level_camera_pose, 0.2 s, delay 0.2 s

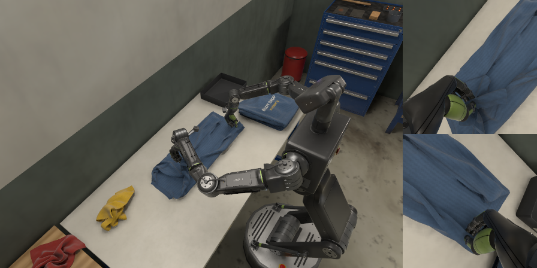R 146 1244 1232, 46 82 -34, -65 57 49, 1, tips 16 43 122, 21 58 125, 4 59 124, -12 55 122, -28 57 109. L -157 1178 930, 24 93 -27, 60 -37 -71, 1, tips 17 -42 122, 21 -57 125, 4 -58 124, -12 -55 122, -27 -57 109. Base. Camera 1294, -4 73 69, 100 6 0
R537811558546582466435557549001t500500500i500500500m500500500r500500500l500500500 L461794482524593473560463429001t500500500i500500500m500500500r500500500l500500500 B500500500

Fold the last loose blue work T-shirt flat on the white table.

R535812559550578463437562547000t500508497i500494498m500498499l500501500 L455801487525592469556460427000t500493498i500506498m500501500l500499500
